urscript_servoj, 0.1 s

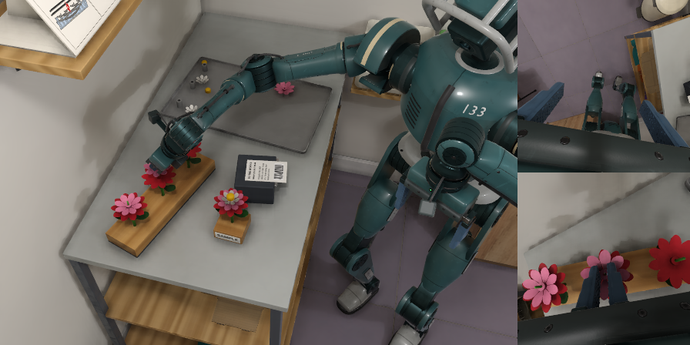R joints 65 48 -57 71 35 -97 -93, 573 -495 173, 15 -55 -82, -96 -27 1, 12. L joints 112 38 -77 104 -66 110 -108, 390 147 400, 0 0 -100, 0 -100 0, 110. Torso joints 423. Base. Camera 997 346 1197, -44 -47 -76, -73 68 0
servoj([1.1284, 0.8463, -0.9933, 1.2462, 0.6134, -1.6902, -1.6240]) # right
rq_move(227) # right
servoj([1.9500, 0.6701, -1.3501, 1.8137, -1.1501, 1.9226, -1.8873]) # left
rq_move(0) # left
set_torso([0.423])
set_base([0.000, 0.000, 0.0000])

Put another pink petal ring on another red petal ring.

servoj([1.1275, 0.8468, -0.9939, 1.2450, 0.6125, -1.6873, -1.6236]) # right
rq_move(255) # right
set_base([0.000, 0.000, -0.0001])
